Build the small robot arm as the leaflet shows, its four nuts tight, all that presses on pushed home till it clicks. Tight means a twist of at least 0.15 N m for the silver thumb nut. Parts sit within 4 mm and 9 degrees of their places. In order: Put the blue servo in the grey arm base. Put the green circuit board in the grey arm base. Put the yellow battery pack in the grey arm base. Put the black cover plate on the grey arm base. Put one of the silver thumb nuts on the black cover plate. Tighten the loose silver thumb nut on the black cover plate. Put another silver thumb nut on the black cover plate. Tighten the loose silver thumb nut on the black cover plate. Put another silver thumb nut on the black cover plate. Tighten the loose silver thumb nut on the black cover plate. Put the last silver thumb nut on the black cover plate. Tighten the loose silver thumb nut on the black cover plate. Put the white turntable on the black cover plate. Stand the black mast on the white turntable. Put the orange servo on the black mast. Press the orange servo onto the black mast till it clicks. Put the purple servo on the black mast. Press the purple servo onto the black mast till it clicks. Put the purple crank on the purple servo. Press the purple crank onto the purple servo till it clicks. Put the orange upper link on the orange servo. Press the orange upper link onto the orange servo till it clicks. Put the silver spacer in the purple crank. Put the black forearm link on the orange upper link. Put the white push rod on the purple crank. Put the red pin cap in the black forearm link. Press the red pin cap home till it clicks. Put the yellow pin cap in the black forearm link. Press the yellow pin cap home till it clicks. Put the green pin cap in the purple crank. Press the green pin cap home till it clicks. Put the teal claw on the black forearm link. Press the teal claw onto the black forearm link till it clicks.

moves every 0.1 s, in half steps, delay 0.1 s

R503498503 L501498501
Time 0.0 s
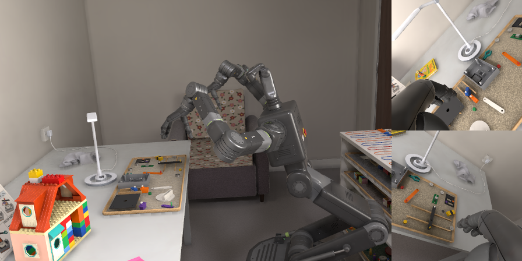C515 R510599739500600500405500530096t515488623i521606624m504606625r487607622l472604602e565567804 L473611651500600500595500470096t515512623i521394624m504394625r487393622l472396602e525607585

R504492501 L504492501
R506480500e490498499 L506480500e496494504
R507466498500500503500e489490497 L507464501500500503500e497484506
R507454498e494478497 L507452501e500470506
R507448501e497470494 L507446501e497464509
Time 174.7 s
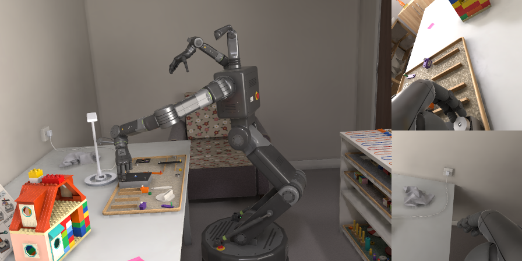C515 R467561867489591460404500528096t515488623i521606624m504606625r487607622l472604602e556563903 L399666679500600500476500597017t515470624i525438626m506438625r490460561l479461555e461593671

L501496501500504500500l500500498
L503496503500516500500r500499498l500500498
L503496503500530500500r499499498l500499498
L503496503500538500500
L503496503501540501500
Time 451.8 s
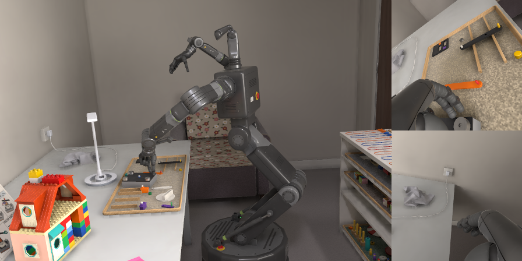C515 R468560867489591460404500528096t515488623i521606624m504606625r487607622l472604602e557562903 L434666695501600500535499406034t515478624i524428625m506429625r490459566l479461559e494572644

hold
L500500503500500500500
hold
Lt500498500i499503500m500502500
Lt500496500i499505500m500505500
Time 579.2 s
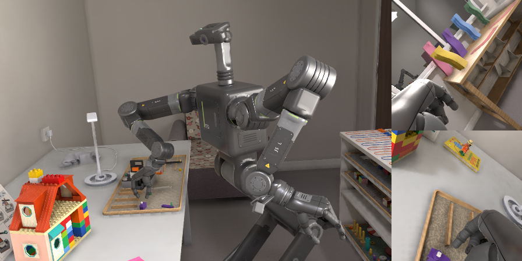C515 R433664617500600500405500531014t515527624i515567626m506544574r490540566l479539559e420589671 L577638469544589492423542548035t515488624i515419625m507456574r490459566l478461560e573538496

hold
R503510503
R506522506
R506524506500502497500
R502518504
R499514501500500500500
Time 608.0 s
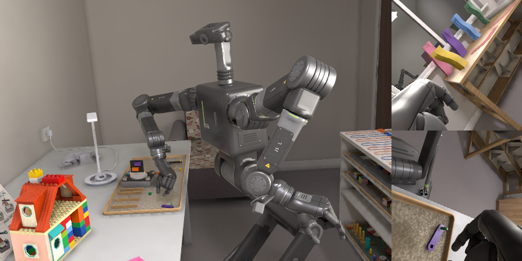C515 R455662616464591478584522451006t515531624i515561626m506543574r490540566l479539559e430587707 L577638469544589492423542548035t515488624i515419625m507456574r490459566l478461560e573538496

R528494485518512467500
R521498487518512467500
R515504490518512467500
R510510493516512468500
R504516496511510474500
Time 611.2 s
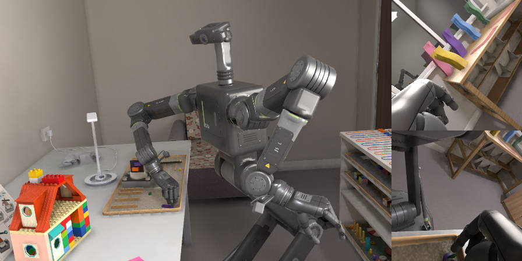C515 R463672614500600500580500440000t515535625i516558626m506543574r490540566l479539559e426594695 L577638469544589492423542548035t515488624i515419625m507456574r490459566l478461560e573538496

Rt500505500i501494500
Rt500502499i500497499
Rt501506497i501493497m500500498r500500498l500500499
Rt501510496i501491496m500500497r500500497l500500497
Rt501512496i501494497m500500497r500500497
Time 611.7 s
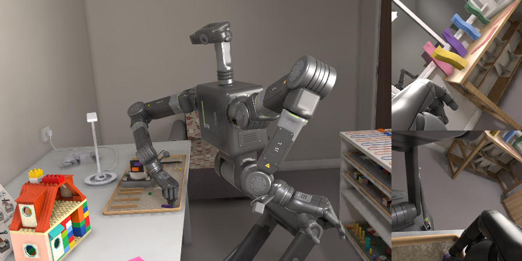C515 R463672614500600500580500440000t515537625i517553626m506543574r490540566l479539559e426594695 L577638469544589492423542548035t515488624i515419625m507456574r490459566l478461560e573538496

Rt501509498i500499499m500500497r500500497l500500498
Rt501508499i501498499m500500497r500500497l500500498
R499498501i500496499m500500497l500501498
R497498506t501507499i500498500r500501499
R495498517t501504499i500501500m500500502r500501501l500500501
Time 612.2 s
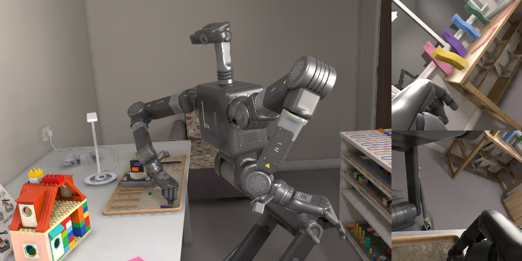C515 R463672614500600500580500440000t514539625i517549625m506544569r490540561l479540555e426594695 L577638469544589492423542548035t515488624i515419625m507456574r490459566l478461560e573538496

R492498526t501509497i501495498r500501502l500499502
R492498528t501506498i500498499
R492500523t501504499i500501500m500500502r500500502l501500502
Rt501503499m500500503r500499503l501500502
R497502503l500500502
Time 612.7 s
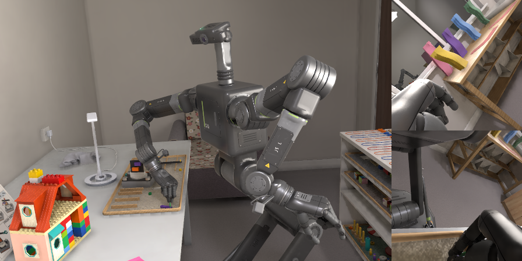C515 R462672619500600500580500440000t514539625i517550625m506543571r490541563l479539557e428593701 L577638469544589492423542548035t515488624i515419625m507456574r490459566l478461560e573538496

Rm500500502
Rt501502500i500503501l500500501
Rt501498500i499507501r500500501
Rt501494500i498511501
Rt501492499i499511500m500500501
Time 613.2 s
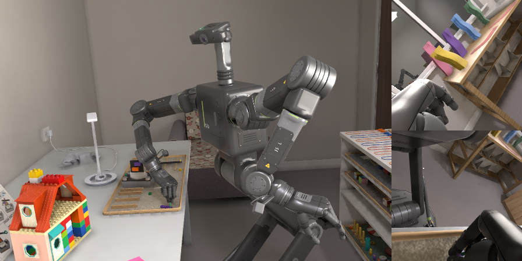C515 R462672619500600500580500440000t514539625i517552626m506543574r490540565l479539559e428593701 L577638469544589492423542548035t515488624i515419625m507456574r490459566l478461560e573538496

Ri499509499
Rt500498499
hold
hold
hold
Rt500500501
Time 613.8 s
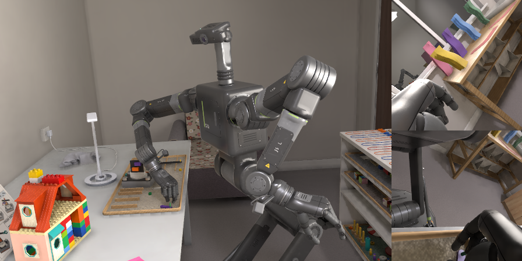C515 R462672619500600500580500440006t515532624i516562625m506543575r490540566l479539559e428593701 L577638469544589492423542548035t515488624i515419625m507456574r490459566l478461560e573538496

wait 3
R499486501
R499474501e497482503
R499468501
R499472501
R499482501
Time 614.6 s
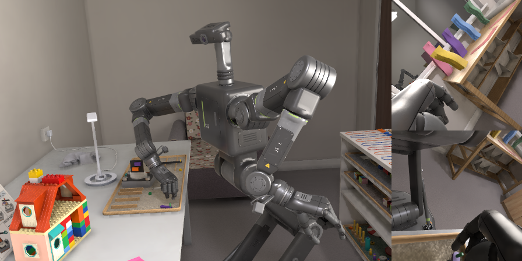C515 R462667619500600500580500440006t515532625i516562625m506543575r490540566l479539559e428590702 L577638469544589492423542548035t515488624i515419625m507456574r490459566l478461560e573538496

hold
hold
hold
R496484499
R497468492
R499470472499504499500
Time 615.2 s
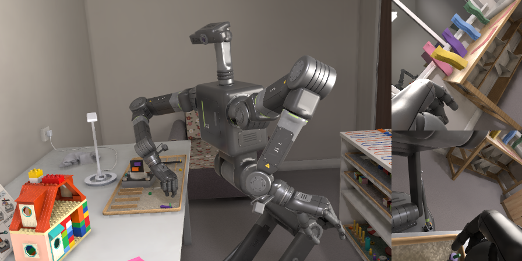C515 R462665619500600500580500440006t515532625i516562625m506543575r490540566l479539559e428589702 L577638469544589492423542548035t515488624i515419625m507456574r490459566l478461560e573538496

R500488456
R501510465501504499500
R500524486
R499522499
hold
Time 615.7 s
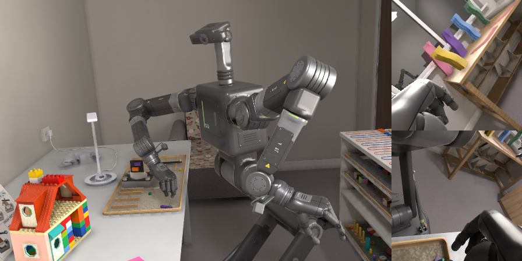C515 R462664612501600501578500438006t515532625i516562625m506543575r490540566l479539559e425590696 L577638469544589492423542548035t515488624i515419625m507456574r490459566l478461560e573538496

hold
R499498501
hold
R499506501499500501500
R499518501e498502496
R499524501
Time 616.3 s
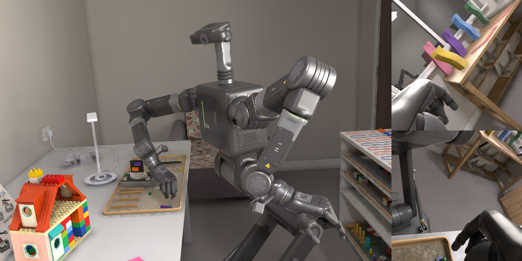C515 R462665612500600500578500438006t515532625i516562625m506543575r490540566l479539559e425591696 L577638469544589492423542548035t515488624i515419625m507456574r490459566l478461560e573538496

R499520501
R499516501
R499514501
R499514501
R499512501
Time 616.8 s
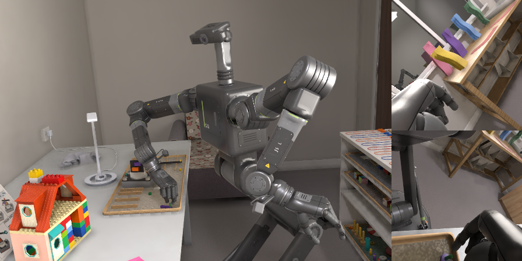C515 R462670612500600500578500438006t515532625i516562625m506543575r490540566l479539559e425593694 L577638469544589492423542548035t515488624i515419625m507456574r490459566l478461560e573538496

hold
R499502501
hold
hold
Rt500506500i500497501
hold
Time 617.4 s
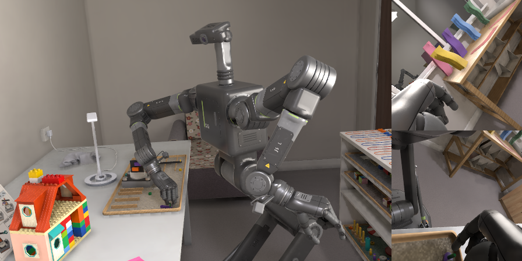C515 R462672612500600500578500438005t515532625i516562625m506543575r490540566l479539559e426594694 L577638469544589492423542548035t515488624i515419625m507456574r490459566l478461560e573538496

Rt500506500i500495500
Rt500506500i500493500
Rt500506500i501493500
Rt500503499i500496499
Rt501507497i501493497m500500498r500500499
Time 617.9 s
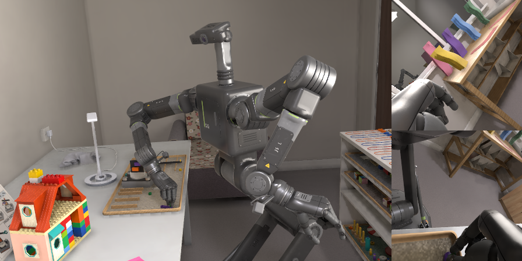C515 R462672612500600500578500438000t515539626i516556627m506543575r490540566l479539559e426594694 L577638469544589492423542548035t515488624i515419625m507456574r490459566l478461560e573538496

Rt501512495i502489495m500500497r500500497l500500497
Rm500500497l501500497
Rm500500497r500500497
Rm500500497r500500497l501501498
Rm500500497l500500498
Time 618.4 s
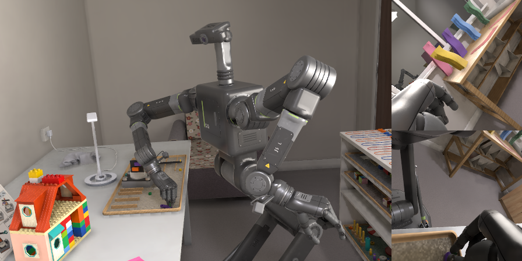C515 R462672612500600500578500438000t515541624i516556626m506544571r491540562l479540556e426594694 L577638469544589492423542548035t515488624i515419625m507456574r490459566l478461560e573538496

R497498503m500500497r500500497l500500498
R492498509t502510497m500500497r499500497l500500498
R489498514
R486498517m500500497r500501498l500501498
R486498517
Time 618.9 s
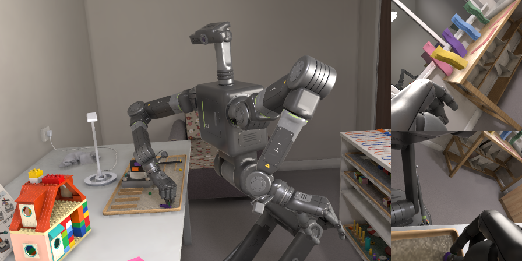C515 R460672614500600500578500438000t515540625i516556626m506544566r490540558l479540553e426593696 L577638469544589492423542548035t515488624i515419625m507456574r490459566l478461560e573538496

R488500516
R490500513m500501498r499501499l500501499
hold
R497502503
Rr500502499
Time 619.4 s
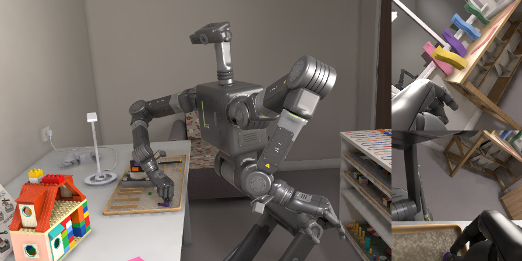C515 R458672617500600500578500438000t515540625i516556626m506545563r490541557l478542551e427593699 L577638469544589492423542548035t515488624i515419625m507456574r490459566l478461560e573538496

Rt501505498i501495498r500501500
Rt500499500i500499500r500499500
Ri500501500
Rt500499500i500501500
Rt500498500i500502500
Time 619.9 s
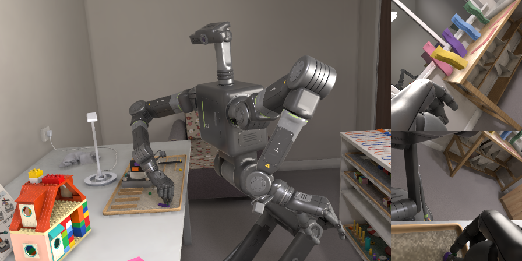C515 R458672617500600500578500438000t515538625i516557626m506545563r490541557l478542551e427593699 L577638469544589492423542548035t515488624i515419625m507456574r490459566l478461560e573538496

Rt500497500i499503500
Rt500493500i499506500m500498503r500500502l500499503
Ri499504500m500498505r500499506
Rt500496500i500502500m500499508r500500505l501498506
Rt500499500r500500503l500499503
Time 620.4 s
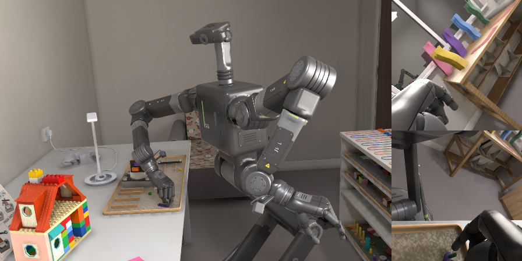C515 R458672617500600500578500438006t515532625i515563626m507543567r490540560l478541554e427593699 L577638469544589492423542548035t515488624i515419625m507456574r490459566l478461560e573538496

Rm500501504r500500502l500500503
Rm500500502r500500502l500500502
Rm500500502r500500502
Rm500500502r500500502
Rr500500502l501500501
R499496501
R499486501
R499476501l500499501
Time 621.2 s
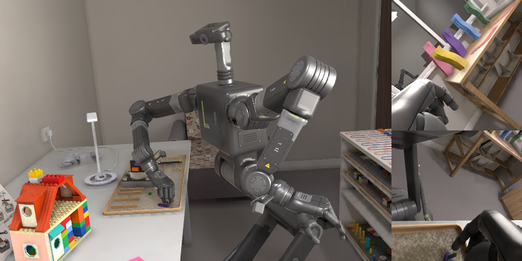C515 R458672617500600500578500438007t515531625i516563626m507543574r490540566l479540559e427593699 L577638469544589492423542548035t515488624i515419625m507456574r490459566l478461560e573538496

R499470501
R499470501
R499480501
hold
hold
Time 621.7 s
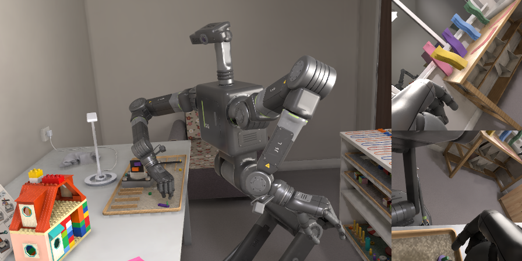C515 R459666617500600500578500438007t515531625i516563626m507543574r490540566l479539560e427590701 L577638469544589492423542548035t515488624i515419625m507456574r490459566l478461560e573538496

hold
R497496500
R497490500
hold
hold
hold
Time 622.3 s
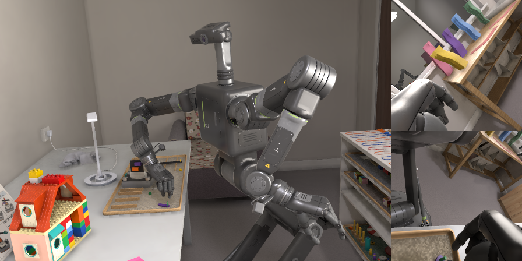C515 R458665617500600500578500438007t515531625i516563626m507543574r490540566l479539560e427589701 L577638469544589492423542548035t515488624i515419625m507456574r490459566l478461560e573538496

hold
Rt500496501i499506501
Rt500483502i499520502
Rt500468501i499534500
Rt500463498i500534497
Rt501473496i501522496
hold
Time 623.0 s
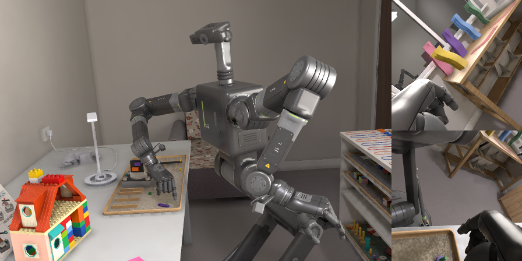C515 R458665617500600500578500438060t515496625i514600625m507543574r490540566l479539560e427589701 L577638469544589492423542548035t515488624i515419625m507456574r490459566l478461560e573538496

hold
hold
R497500503499488501500t500502501i500498501e496494490
R494500503499476501500t500508501i500493501
R492502503501466501500t500511501i500489501
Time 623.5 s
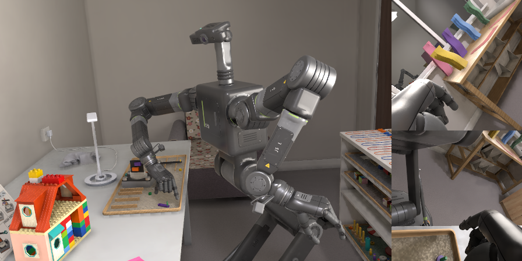C515 R458665617499600499581500442070t516489623i515604624m507543574r490540566l479539560e427589700 L577638469544589492423542548035t515488624i515419625m507456574r490459566l478461560e573538496

R492502503501462501500t500513501i500489501
R492500503500462500500i500492498
R490500504500462500500t499504499i499491490
R492500506500460500500t499501497i500489484
R492500503500460500500t500505493i501490485e488498464
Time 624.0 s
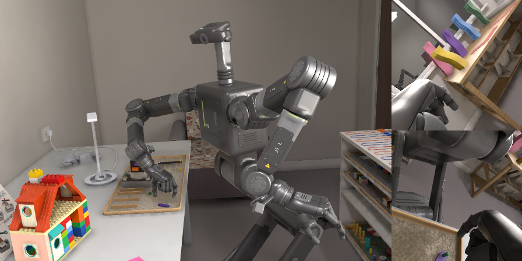C515 R456665618499600499596501472045t515503625i515584620m507543574r490540566l479539560e424590693 L577638469544589492423542548035t515488624i515419625m507456574r490459566l478461560e573538496

R492500503501462499500t501510485i502491491e488496461
R492502503503462500500t501510484i502490497
R492500503500462500500t501510488i501494499
R493500504500460500500t500510495i500495500
R493500504500460500500t500509499i499500500
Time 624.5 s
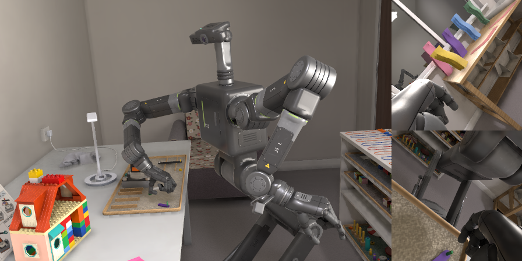C515 R454666618499600499600501506024t517518607i517570608m507543574r490540566l479539560e422590685 L577638469544589492423542548035t515488624i515419625m507456574r490459566l478461560e573538496

R493500504501460499500t500505499i501492498m500500499r500500499l500501499
R493500504501462499500t500497500i500499500m499500500r500500501
R493500504500462500500t501501500e495494465
R493500504500462500500t501505499i501496499m500500499r500500499e495492465
R493500504500462500500t501515495i502486494m500500497r500500497l501500498e496496463
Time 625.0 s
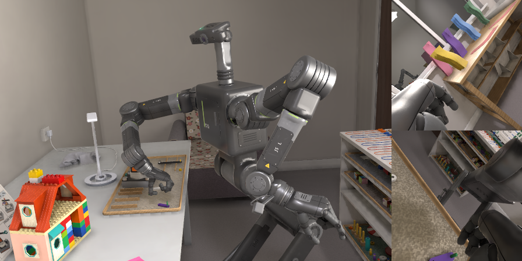C515 R453666619500600500593500537018t517522606i517567607m506543574r490540566l478540559e420590676 L577638469544589492423542548035t515488624i515419625m507456574r490459566l478461560e573538496

R494500503500462500500t500501500i500501500m500500501r500499500l501499501e498498468
R494500503500460500500r500500501
R494502503500460500500
R496504504500460500500i499503501
R496504504500462500500
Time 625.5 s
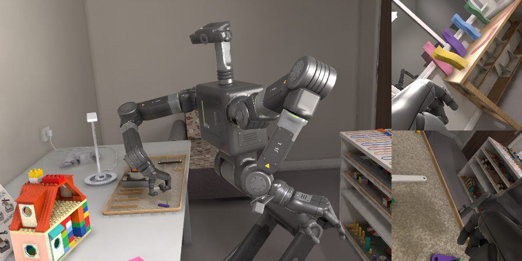C515 R452666620501600500572500569013t517527606i518567607m506543574r490540566l479539560e420589669 L577638469544589492423542548035t515488624i515419625m507456574r490459566l478461560e573538496

R497506503500462500500e499494469
R497508503500464500500
R497512503500466500500
R499516501500476500500
R499522501501488501500
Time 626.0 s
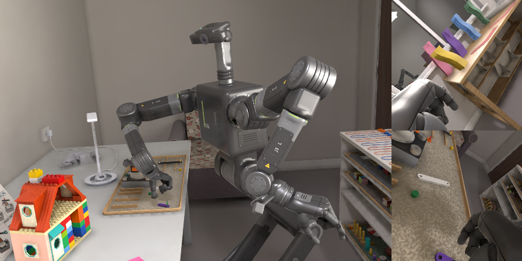C515 R451669620501600500547500588014t517526606i517567607m506543574r490540566l479539560e420588662 L577638469544589492423542548035t515488624i515419625m507456574r490459566l478461560e573538496

R499516501
R499506501499498501500
hold
hold
R499512501500502500500
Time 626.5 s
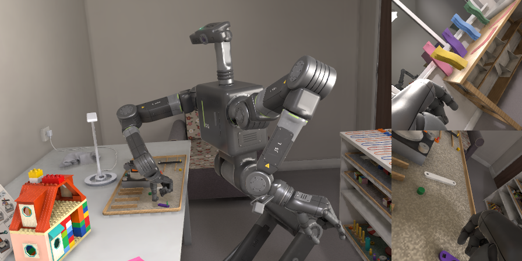C515 R451671620500600500544500590014t517526606i517567607m506543574r490540566l479539560e420590660 L577638469544589492423542548035t515488624i515419625m507456574r490459566l478461560e573538496

R499522501
R501524501
R501518501
R499516501
R499514501
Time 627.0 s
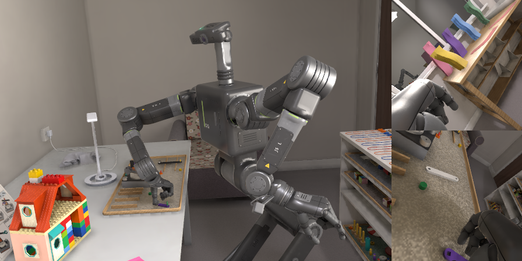C515 R451676620500600500544500590014t517526606i517567607m506543574r490540566l479539560e421593659 L577638469544589492423542548035t515488624i515419625m507456574r490459566l478461560e573538496

R499512501
R499508501
R499506501
R500506500
hold
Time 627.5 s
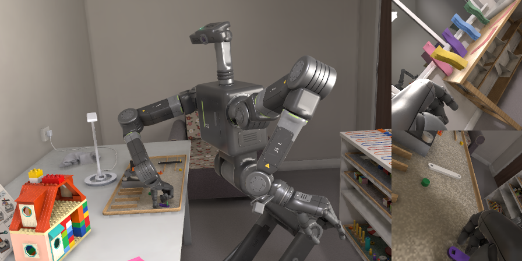C515 R451679620500600500544500590014t517526606i517567607m506543574r490540566l479539560e421595659 L577638469544589492423542548035t515488624i515419625m507456574r490459566l478461560e573538496

R499500501
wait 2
R499500501
R499502501t500503500i500498500
Rt500505500i500495500
hold
